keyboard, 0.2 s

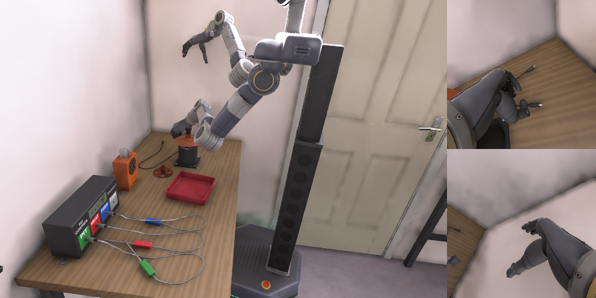R -131 167 1334, -9 93 35, -97 -17 20, 96, tips 15 -12 123, 21 106 124, 4 106 125, -13 107 122, -28 104 102. L -189 573 1229, 0 98 19, 100 0 1, 11, tips 18 -28 107, 17 -65 108, 6 -43 74, -10 -40 66, -22 -39 60. Base. Camera 629, 3 45 89, 100 -7 0

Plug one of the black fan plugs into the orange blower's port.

L> d10 f18 w7 e4 x1
